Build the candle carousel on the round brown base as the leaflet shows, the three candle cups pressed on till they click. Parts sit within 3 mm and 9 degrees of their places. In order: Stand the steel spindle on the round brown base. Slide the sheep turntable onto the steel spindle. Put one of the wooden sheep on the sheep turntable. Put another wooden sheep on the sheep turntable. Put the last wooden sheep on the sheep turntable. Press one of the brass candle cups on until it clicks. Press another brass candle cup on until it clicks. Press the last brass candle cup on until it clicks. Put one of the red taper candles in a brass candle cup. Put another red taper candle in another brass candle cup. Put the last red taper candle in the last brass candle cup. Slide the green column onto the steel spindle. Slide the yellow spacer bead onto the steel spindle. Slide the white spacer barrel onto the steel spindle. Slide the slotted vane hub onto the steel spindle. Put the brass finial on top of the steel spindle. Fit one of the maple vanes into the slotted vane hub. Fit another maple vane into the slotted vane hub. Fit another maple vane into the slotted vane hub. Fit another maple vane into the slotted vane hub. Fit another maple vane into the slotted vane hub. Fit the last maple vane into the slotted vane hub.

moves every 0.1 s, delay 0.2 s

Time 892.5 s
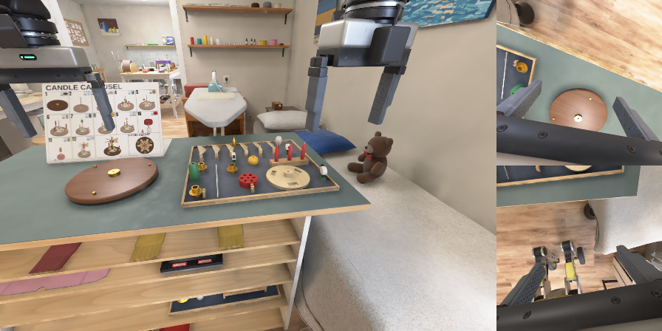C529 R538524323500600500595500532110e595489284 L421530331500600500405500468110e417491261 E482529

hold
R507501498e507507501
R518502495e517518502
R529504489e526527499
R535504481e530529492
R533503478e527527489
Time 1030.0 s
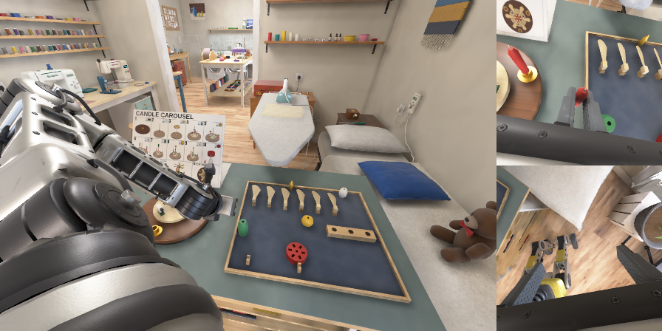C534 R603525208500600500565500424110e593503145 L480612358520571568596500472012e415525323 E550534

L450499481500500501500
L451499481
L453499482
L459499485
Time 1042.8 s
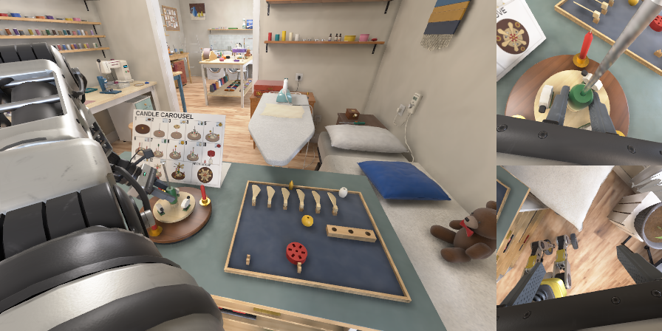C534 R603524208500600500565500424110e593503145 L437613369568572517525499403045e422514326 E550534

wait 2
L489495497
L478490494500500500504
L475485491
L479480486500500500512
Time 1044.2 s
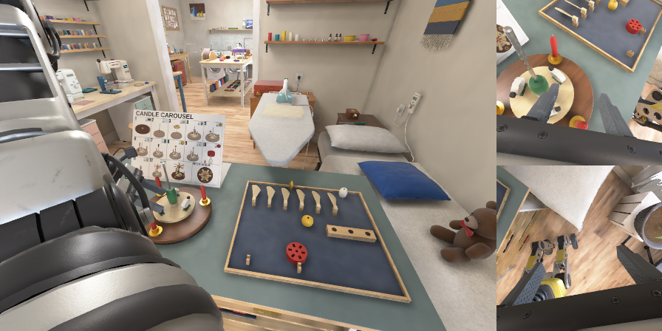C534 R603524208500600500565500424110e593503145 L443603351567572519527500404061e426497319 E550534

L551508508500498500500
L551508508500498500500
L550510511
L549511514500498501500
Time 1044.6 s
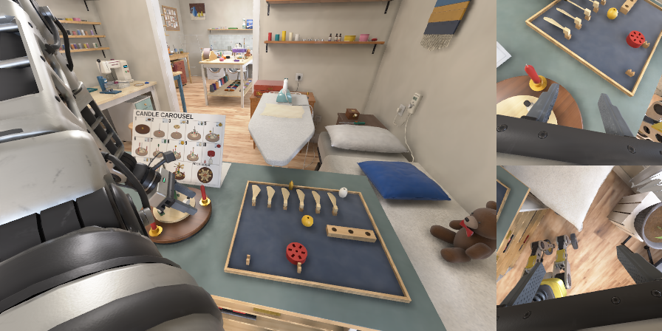C534 R603524208500600500565500424110e593503145 L465606354566573520529500404061e426499320 E550534

L548512516500497501500
L547512515500496501500
L541509510500495501500
L536506504499494501500
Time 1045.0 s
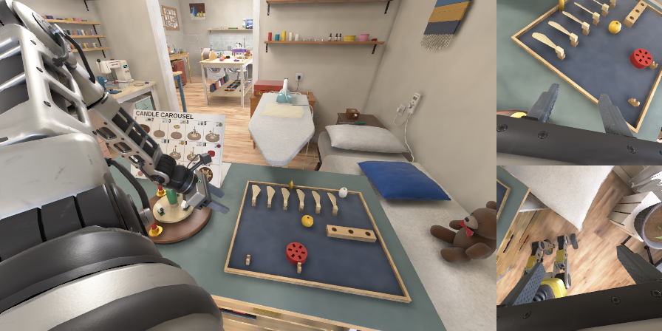C534 R603524208500600500565500424110e593503145 L487611360564574522532500405061e424510326 E550534

L535505500499493502500
L541506498499492503500
L548506499499490503500
L551507499499489503500
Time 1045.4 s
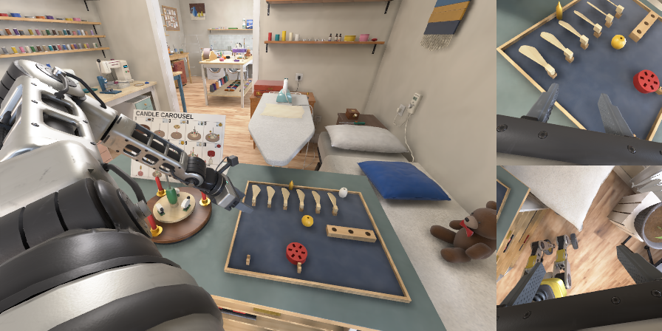C534 R603524208500600500565500424110e593503145 L501614361561575526540499408061e419524326 E550534

L550506498499489503500
L550506497499489503500
L550507497499489503500
L549507497498489502500
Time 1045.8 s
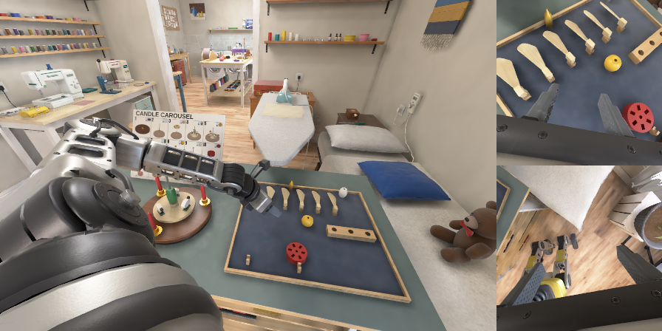C534 R603524208500600500565500424110e593503145 L525617361552579533555500416061e431553333 E550534

L547507496498490502500
L538509497499492502500
L526510497500494502500
L513507499
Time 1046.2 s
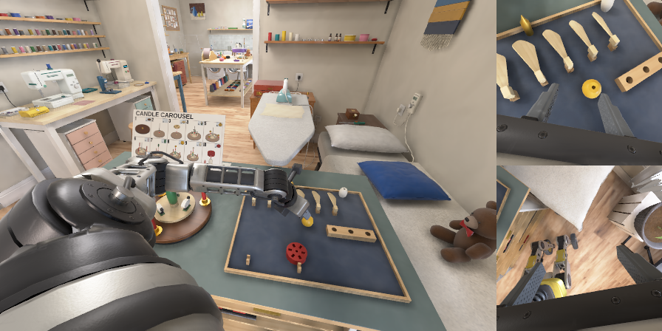C534 R603524208500600500565500424110e593503145 L546620360544581538567499425061e452570334 E550534

hold
hold
hold
L500510500499500500489
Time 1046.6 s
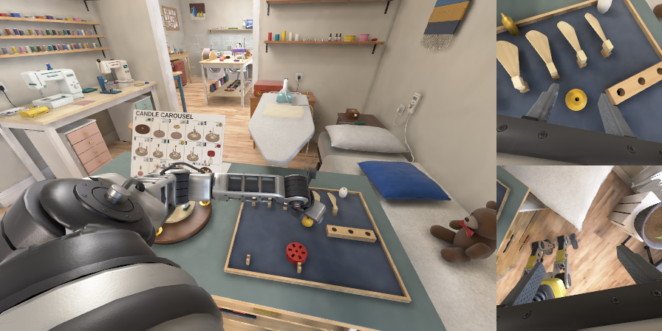C534 R603524208500600500565500424110e593503145 L551623359541582540570501428061e456572334 E550534

L499519500
L499521499
L500516500
L500509500
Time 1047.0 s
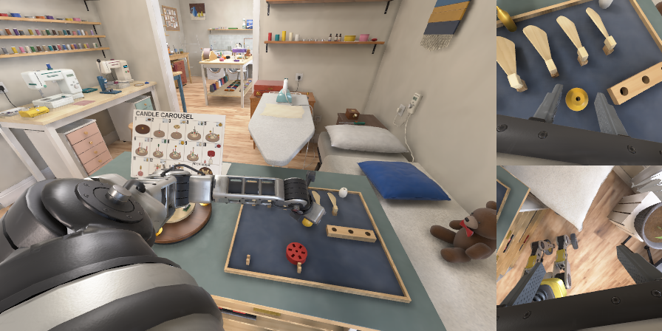C534 R603524208500600500565500424110e593503145 L550628359541582540570500428050e456574332 E550534

hold
hold
L500500500500500500460
L500500500500500500460
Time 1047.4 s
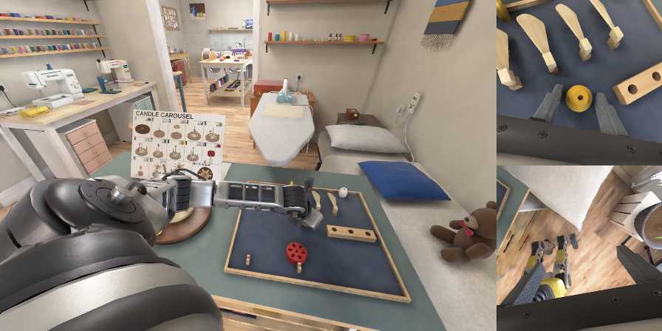C534 R603524208500600500565500424110e593503145 L550631359541582540570500428050e457575332 E550534

L500500500500500500460
L500500500500500500490
L500500500500500500490
L500500500500500499490
hold
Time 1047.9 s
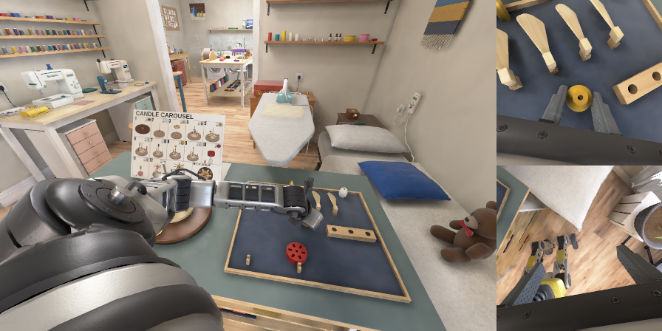C534 R603524208500600500565500424110e593503145 L550631359541582540570500428036e457575332 E550534

hold
hold
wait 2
L493489501500497501500
L484479502500494501500
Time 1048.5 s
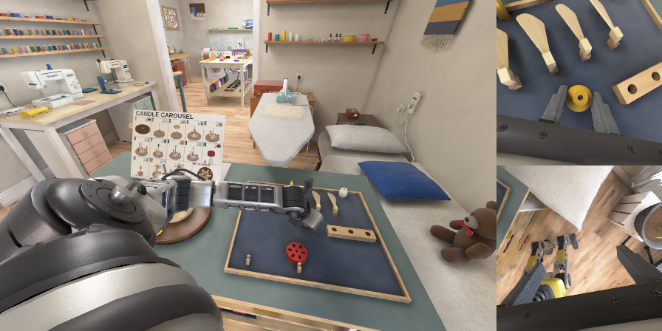C534 R603524208500600500565500424110e593503145 L550631359542582540570499428036e456575332 E550534

L470474505500489500500
L459476506500485500500
L454476507500483500500
L453476507500483500500
